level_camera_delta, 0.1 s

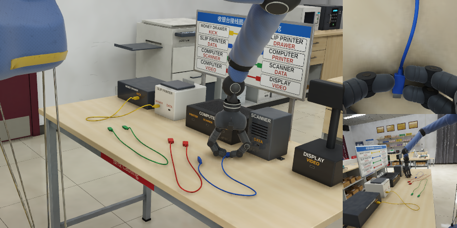R 227 624 1457, 0 100 0, -98 0 20, 11, tips 0 -19 158, 15 15 160, -15 15 160. Base. Camera 1426, 1 31 95, 100 -4 0

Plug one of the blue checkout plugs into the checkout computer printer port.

R499502500500500500489t500511494i500493496m500492496 B500500500
